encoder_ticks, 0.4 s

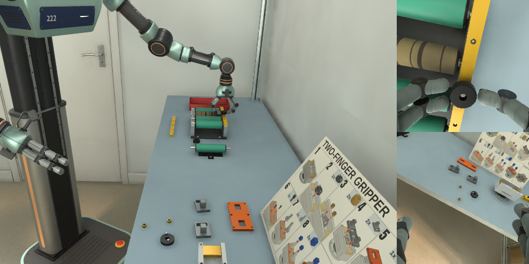R joints -50 67 117 32 1 74, 387 -327 1003, 71 42 -56, 68 -60 41, 126, tips 0 -75 146, 12 74 147, -12 74 147. L joints 26 33 46 30 -77 -168, 489 543 876, 0 0 -100, 82 57 0, 32, tips 0 26 129, 12 -24 131, -12 -24 131. Torso joints 884. Base. Camera 989 -798 1406, -39 83 -41, 90 44 3
1480,2814,3379,2412,2056,2894,126,0,-75,146,12,74,147,-12,74,147,2343,2422,2567,2390,1167,137,32,0,26,129,12,-24,131,-12,-24,131,884,0,0,2048

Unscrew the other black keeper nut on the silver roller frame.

1480,2814,3379,2415,2056,2891,126,0,-75,146,12,74,147,-12,74,147,2344,2421,2564,2388,1167,166,21,0,23,130,12,-15,131,-12,-15,131,884,0,0,2048
